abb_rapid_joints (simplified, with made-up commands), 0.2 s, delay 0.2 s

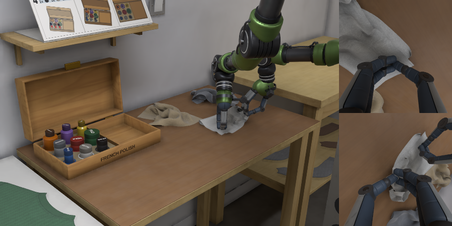R joints -14 -4 84 -7 -87 -48, 428 -92 862, 21 45 -87, 41 77 50, 0, tips 0 -4 141, 12 4 143, -12 6 144. L joints -28 18 50 -8 -105 -13, 439 42 835, 3 -3 -100, -74 67 -4, 0, tips 0 3 139, 12 -6 142, -12 -6 143. Torso joints 826. Base. Camera -589 1169 1527, 71 -59 -39, -64 -77 1
T_ROB_R: MoveAbsJ [-14.1,-4.5,83.9,-6.8,-87.1,-47.9], v10, fine, tool0;
T_ROB_R: g_MoveTo 0.0;
T_ROB_R: Set_thumb [0.0,-3.6,141.0];
T_ROB_R: Set_index [11.5,4.3,143.3];
T_ROB_R: Set_middle [-11.5,6.1,143.9];
T_ROB_L: MoveAbsJ [-28.4,18.5,49.7,-8.2,-104.7,-12.9], v10, fine, tool0;
T_ROB_L: g_MoveTo 0.0;
T_ROB_L: Set_thumb [0.0,3.5,139.3];
T_ROB_L: Set_index [11.5,-6.2,142.4];
T_ROB_L: Set_middle [-11.5,-6.1,142.7];
Set_torso [826.0];
Set_base [0.0,0.0,0.0];

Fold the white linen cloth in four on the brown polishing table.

T_ROB_R: Set_thumb [0.0,14.5,129.2];
T_ROB_R: Set_index [11.5,-9.8,135.9];
T_ROB_R: Set_middle [-11.5,-10.7,135.1];
T_ROB_L: MoveAbsJ [-28.4,18.6,49.6,-8.2,-104.6,-12.9], v10, fine, tool0;
T_ROB_L: g_MoveTo 8.5;
T_ROB_L: Set_thumb [0.0,12.2,144.8];
T_ROB_L: Set_index [11.5,-11.8,145.5];
T_ROB_L: Set_middle [-11.5,-10.8,145.7];
Set_base [0.0,0.2,0.0];
